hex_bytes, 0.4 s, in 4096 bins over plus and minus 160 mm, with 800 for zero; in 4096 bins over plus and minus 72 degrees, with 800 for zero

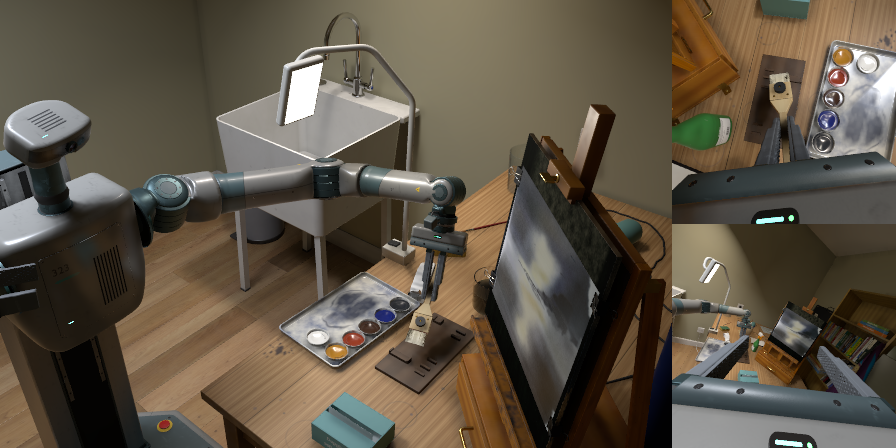R -419 549 698, 91 7 42, 42 -33 -85, 128. L 221 1026 1259, -14 93 -34, -93 0 37, 13. Base. Camera 1147, 0 54 84, 100 1 0

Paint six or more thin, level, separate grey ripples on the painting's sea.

8008008008008008000006399AF57A857671638FFF800800800
